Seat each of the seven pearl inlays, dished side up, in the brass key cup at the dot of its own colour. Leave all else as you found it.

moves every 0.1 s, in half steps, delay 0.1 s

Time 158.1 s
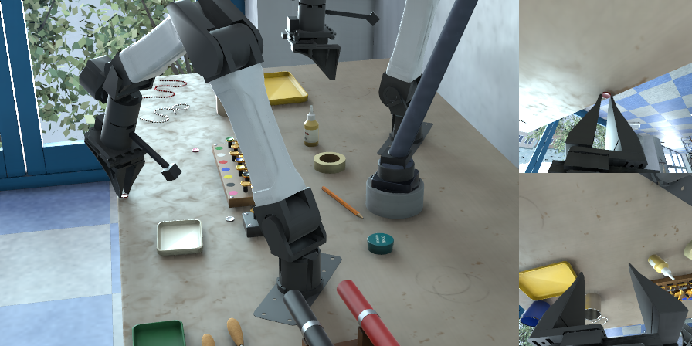C525 R533651691493600499524500403074 L434676601470592526426494433014

L562444493483504489500
L583446505479514488500
L596456514473524486500
L600468519471530484500
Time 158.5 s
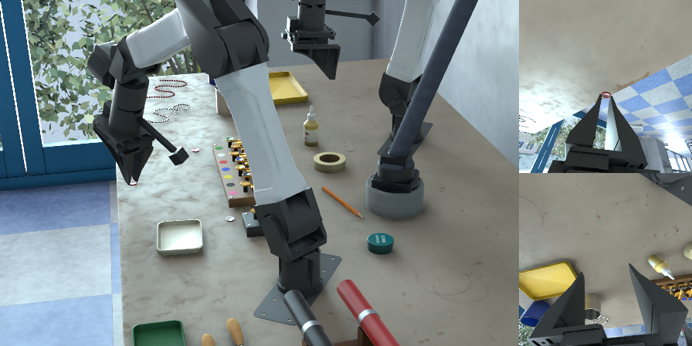C525 R533651691493600499524500403074 L441668603473594523422493438014

L596476522470534482500
L594486518470536481500
L592488518470536481500
L594488516470536481500
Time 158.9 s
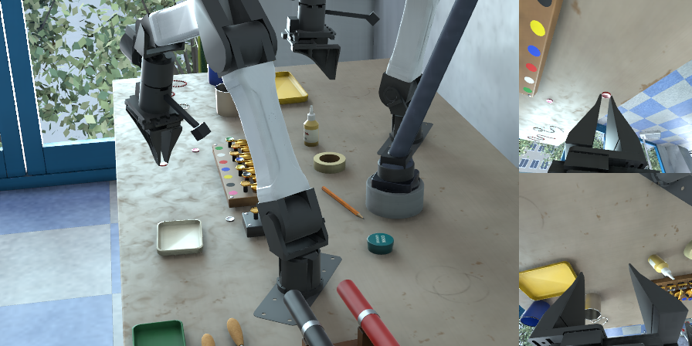C525 R533651691493600499524500403074 L454664610482597517413492452014

L594486518470534481500
L596488522470534481500
L599490528472530482500
L598498538479524486500
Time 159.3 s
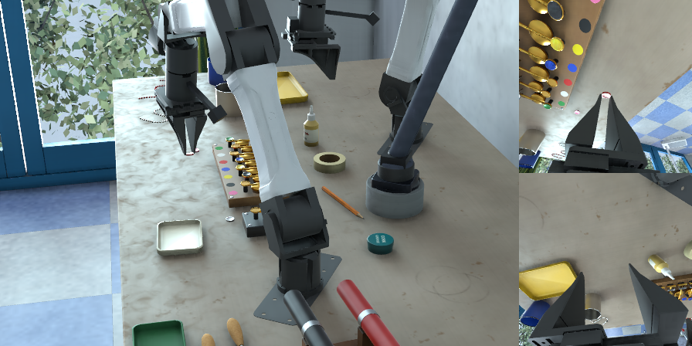C525 R533651691493600499524500403074 L468661618491599508405494470014

L594504544487518489500
L578512547495510494500
L560518547502506498500
L541522533502502498500
